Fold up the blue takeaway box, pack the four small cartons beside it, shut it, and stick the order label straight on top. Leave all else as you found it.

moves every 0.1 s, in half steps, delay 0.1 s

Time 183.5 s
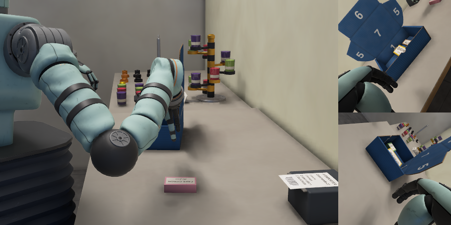C514 R503581534514599500506499600065t513500605i518578605m504578605e469563449 L421571648500600500402500517056t512495605i517427605m504427605e332557650

R506534398e418502459
R501526426497498500500e441500474
R498516454
R499506480
R500500494500502500500
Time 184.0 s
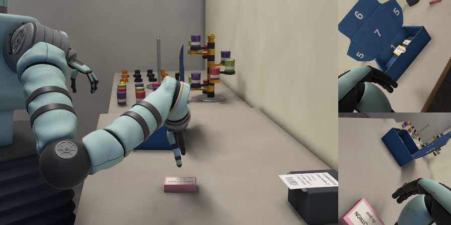C514 R505588511514599500505500600065t513500605i518578605m504578605e451564439 L421571648500600500402500517056t512495605i517427605m504427605e332556649

hold
hold
R496510498
R496524498t500509501i499494501m500497500
R496536498500502500500t500501500i500498500m500498500
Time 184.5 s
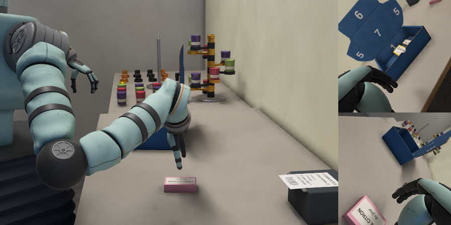C514 R505589511514599500505500600065t513500605i518578605m504578605e449564439 L421571648500600500402500517056t512495605i517427605m504427605e332556649

R496546498t500507500i500496500m500497500
R497548497t501519498i500488499m500493499e477530519
R499542498t500499500i500501500m500499500e480528520
R497532500
R499524498t500490500i500506500
